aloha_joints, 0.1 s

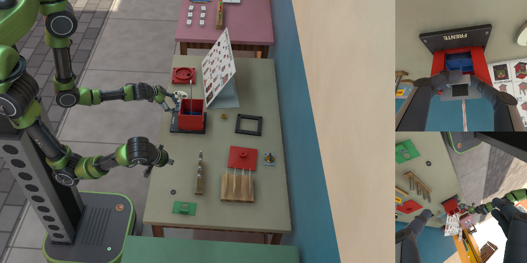R joints 6 9 120 28 -101 -146, 483 -128 361, -21 65 -74, -92 13 37, 112, tips 0 -65 145, 12 64 146, -12 64 146. L joints 26 -16 95 -43 -25 -81, 483 404 111, 69 -1 -72, 15 98 13, 25, tips 0 23 145, 12 -8 142, -12 -31 146. Torso joints 752. Base. Camera 731 -1064 1538, -6 67 -74, 100 9 0
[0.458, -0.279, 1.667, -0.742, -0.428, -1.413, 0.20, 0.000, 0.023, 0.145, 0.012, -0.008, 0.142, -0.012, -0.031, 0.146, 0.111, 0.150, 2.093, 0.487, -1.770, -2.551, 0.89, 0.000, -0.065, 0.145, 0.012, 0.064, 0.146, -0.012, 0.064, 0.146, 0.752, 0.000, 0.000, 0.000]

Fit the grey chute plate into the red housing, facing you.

[0.458, -0.243, 1.518, -0.946, -0.352, -1.193, 0.08, 0.000, 0.007, 0.140, 0.012, -0.008, 0.142, -0.012, -0.001, 0.136, 0.111, 0.150, 2.092, 0.487, -1.769, -2.551, 0.89, 0.000, -0.065, 0.145, 0.012, 0.065, 0.146, -0.012, 0.064, 0.146, 0.752, 0.000, 0.000, 0.000]
